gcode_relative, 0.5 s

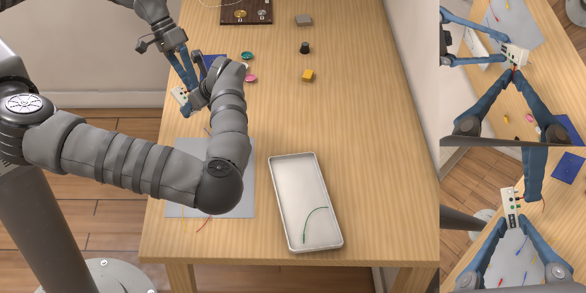R 467 -152 936, 0 62 -79, 100 0 0, 26. L 517 -96 949, 0 -62 -78, 0 78 -62, 2. Camera -94 -1005 1872, 41 54 -73, 76 -64 -5

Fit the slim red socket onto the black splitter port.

T1 G91 G1 X0.0 Y0.0 Z0.0 A0.0 B0.0 C0.0 S0.0
T2 G91 G1 X-6.2 Y-0.2 Z-0.1 A0.0 B0.0 C0.0 S0.0
